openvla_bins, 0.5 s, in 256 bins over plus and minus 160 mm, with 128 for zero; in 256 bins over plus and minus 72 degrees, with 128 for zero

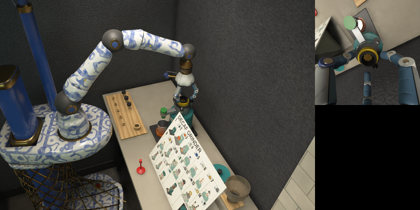R 130 -44 1401, -1 75 66, 64 -50 59, 67, tips 0 -41 146, 36 22 146, -35 20 146. Base. Camera 1957, 2 -74 -67

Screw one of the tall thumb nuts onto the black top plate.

123 116 123 128 128 128 113 128 132 128 124 125 128 132 126 128 128 128 128
